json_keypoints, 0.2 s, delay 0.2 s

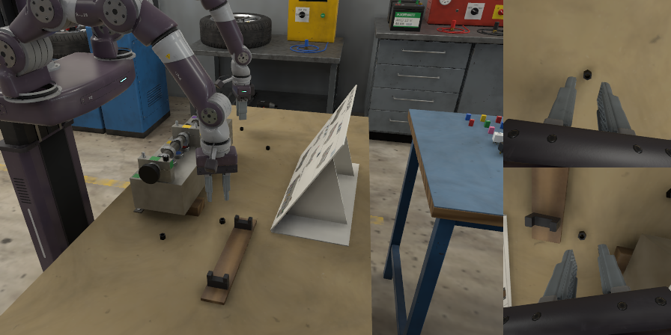R 528 -190 85, -1 0 -100, -93 -38 1, 30. L 434 385 65, -1 0 -100, -48 88 1, 30. Base. Camera 807 -970 627, -21 85 -49, 97 24 0
{"right": {"points": [529.3, -189.9, 205.2, 551.5, -180.2, 85.0, 504.8, -199.3, 85.4]}, "left": {"points": [435.0, 384.8, 185.1, 421.6, 407.4, 65.3, 445.6, 363.0, 64.9]}, "base": [0.0, 0.0, 0.000]}

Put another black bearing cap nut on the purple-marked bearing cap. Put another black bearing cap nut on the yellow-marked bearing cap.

{"right": {"points": [533.8, -188.3, 174.5, 548.5, -167.2, 54.6, 518.8, -208.0, 54.4]}, "left": {"points": [435.8, 385.8, 173.6, 420.9, 407.8, 53.9, 448.8, 365.8, 53.3]}, "base": [-0.1, 0.1, 0.000]}
